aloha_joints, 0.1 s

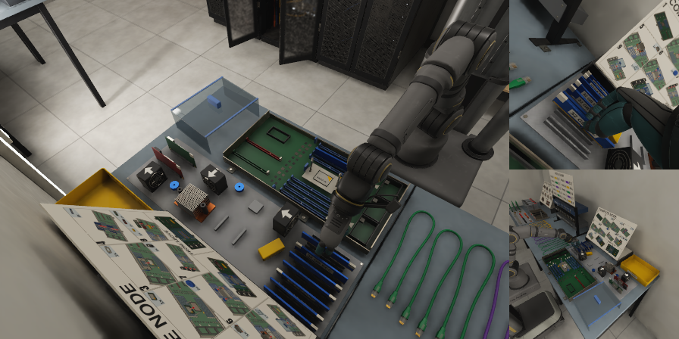R joints 17 15 11 99 3 28 -9, 566 -37 53, 3 0 -100, 100 0 3, 1, tips 13 32 104, 17 45 105, 4 46 105. Torso joints 368. Base. Camera 824 6 684, -42 -40 -81, -63 77 -5
[0.295, 0.257, 0.196, 1.725, 0.055, 0.491, -0.160, 0.01, 0.013, 0.032, 0.104, 0.017, 0.045, 0.105, 0.004, 0.046, 0.105, 0.368, 0.000, 0.000, 0.000]

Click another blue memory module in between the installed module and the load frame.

[0.323, 0.173, 0.198, 1.681, 0.090, 0.621, -0.192, 0.00, 0.014, 0.037, 0.102, 0.018, 0.040, 0.104, 0.004, 0.044, 0.105, 0.368, 0.000, 0.000, 0.000]
